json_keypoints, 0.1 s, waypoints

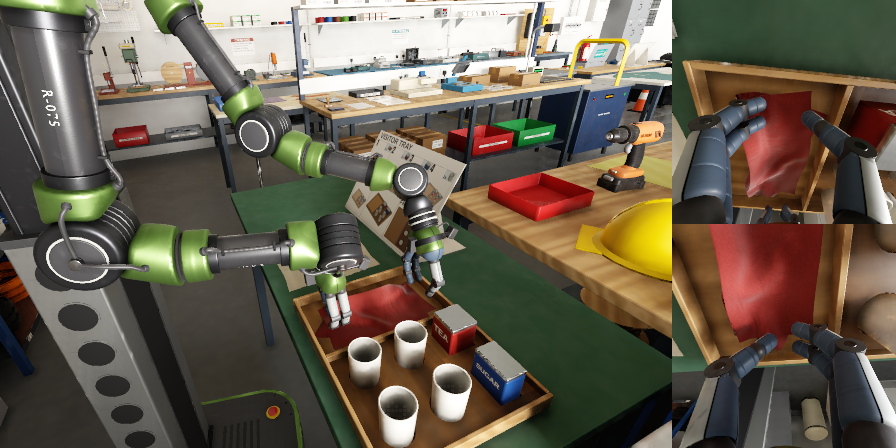R 343 -145 60, 5 3 -100, 20 -98 -2, 16, tips 0 -16 146, 12 17 147, -12 16 147. L 560 -95 60, 1 3 -100, 20 -98 -3, 39, tips 0 29 146, 12 -28 147, -12 -28 147. Base. Camera 254 -704 579, 16 87 -47, 98 -21 -4
{"right": {"points": [336.3, -148.9, 180.2, 339.2, -127.6, 60.8, 346.2, -162.4, 60.1], "thumb": [0.0, -16.4, 145.9], "index": [11.5, 16.6, 146.7], "middle": [-11.5, 15.9, 147.0]}, "left": {"points": [558.6, -98.1, 179.5, 565.7, -123.8, 58.8, 553.9, -65.8, 60.3], "thumb": [0.0, 28.5, 145.7], "index": [11.5, -27.6, 146.6], "middle": [-11.5, -28.0, 146.7]}, "base": [0.0, 0.0, 0.000]}

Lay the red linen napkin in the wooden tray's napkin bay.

{"right": {"points": [326.8, -144.9, 176.4, 334.0, -124.5, 57.4, 339.9, -153.8, 56.5], "thumb": [0.0, -11.4, 143.9], "index": [11.5, 13.6, 145.7], "middle": [-11.5, 11.9, 146.0]}, "left": {"points": [559.0, -97.8, 175.7, 566.7, -122.0, 54.7, 554.7, -63.9, 56.9], "thumb": [0.0, 28.3, 145.7], "index": [11.5, -27.6, 146.5], "middle": [-11.5, -28.1, 146.7]}, "base": [0.1, -0.4, 0.000]}
